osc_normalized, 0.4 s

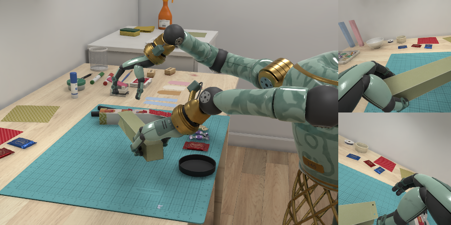R 389 -431 155, 31 14 -94, 55 -83 6, 57, tips 13 4 105, 18 74 106, 3 74 105. L 449 -192 105, -12 -56 -82, -98 20 1, 34, tips 12 -14 104, 17 -61 105, 3 -61 105. Camera 862 565 517, -49 -80 -36, -86 52 2

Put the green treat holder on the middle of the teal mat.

[0.082, 0.272, -0.008, -0.033, 0.048, 0.431, -0.44, 0.000, 0.000, 0.000, 0.000, 0.000, 0.000, 0.000, 0.000, 0.000, -0.022, -0.075, 0.003, -0.008, -0.003, 0.036, 0.52, 0.000, 0.000, 0.000, 0.000, 0.000, 0.000, 0.000, 0.000, 0.000]
